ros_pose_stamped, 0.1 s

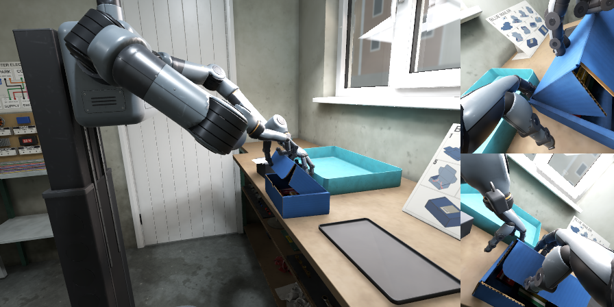R 544 60 950, 23 5 -97, 97 -4 23, 58, tips 18 9 124, 27 84 125, 6 83 124, -13 40 66. L 628 141 861, -13 -13 -98, -77 64 2, 94, tips 16 8 123, 29 -102 125, 6 -102 125, -13 -40 67. Base. Camera 273 -786 1192, 10 97 -23, 99 -12 -6
right_pose: {position: {x: 0.5442, y: 0.0598, z: 0.9500}, orientation: {x: 0.713, y: 0.690, z: 0.102, w: 0.062}}
right_gripper: {position: 0.0585}
right_thumb: {thumb_x: 0.0175, thumb_y: 0.0086, thumb_z: 0.1240}
right_index: {index_x: 0.0269, index_y: 0.0836, index_z: 0.1250}
right_middle: {middle_x: 0.0056, middle_y: 0.0835, middle_z: 0.1242}
right_ring: {ring_x: -0.0131, ring_y: 0.0399, ring_z: 0.0661}
left_pose: {position: {x: 0.6278, y: 0.1414, z: 0.8606}, orientation: {x: 0.423, y: -0.901, z: 0.031, w: 0.086}}
left_gripper: {position: 0.0936}
left_thumb: {thumb_x: 0.0164, thumb_y: 0.0083, thumb_z: 0.1233}
left_index: {index_x: 0.0286, index_y: -0.1018, index_z: 0.1249}
left_middle: {middle_x: 0.0056, middle_y: -0.1019, middle_z: 0.1248}
left_ring: {ring_x: -0.0131, ring_y: -0.0401, ring_z: 0.0666}
base: {forward: 0.0000, left: 0.0000, turn_left: 0.000}

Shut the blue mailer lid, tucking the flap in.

right_pose: {position: {x: 0.5521, y: 0.0594, z: 0.9299}, orientation: {x: 0.714, y: 0.690, z: 0.105, w: 0.064}}
right_gripper: {position: 0.0565}
right_thumb: {thumb_x: 0.0170, thumb_y: 0.0098, thumb_z: 0.1242}
right_index: {index_x: 0.0269, index_y: 0.0833, index_z: 0.1253}
right_middle: {middle_x: 0.0056, middle_y: 0.0829, middle_z: 0.1242}
right_ring: {ring_x: -0.0131, ring_y: 0.0400, ring_z: 0.0666}
left_pose: {position: {x: 0.6285, y: 0.1415, z: 0.8601}, orientation: {x: 0.424, y: -0.901, z: 0.031, w: 0.086}}
left_gripper: {position: 0.0934}
left_thumb: {thumb_x: 0.0165, thumb_y: 0.0077, thumb_z: 0.1235}
left_index: {index_x: 0.0281, index_y: -0.1019, index_z: 0.1250}
left_middle: {middle_x: 0.0056, middle_y: -0.1020, middle_z: 0.1248}
left_ring: {ring_x: -0.0131, ring_y: -0.0401, ring_z: 0.0671}
